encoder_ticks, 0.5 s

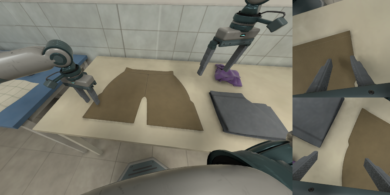R joints -10 130 15 119 127 -74 32, 444 -406 1033, 0 0 -100, 0 100 0, 128. L joints 94 45 -86 122 95 -94 51, 506 200 885, 1 0 -100, 44 90 0, 50. Torso joints 580. Base. Head -12 50. Camera 129 -17 1301, 63 -13 -77, -21 -98 0
1936,3531,2220,3400,3491,1211,2417,128,3114,2562,1066,3435,3131,981,2630,50,580,0,0,2048,1911,2616

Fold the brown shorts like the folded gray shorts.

1936,3532,2221,3398,3492,1210,2416,128,3107,2592,1064,3468,3129,984,2598,50,579,0,0,2048,1910,2616
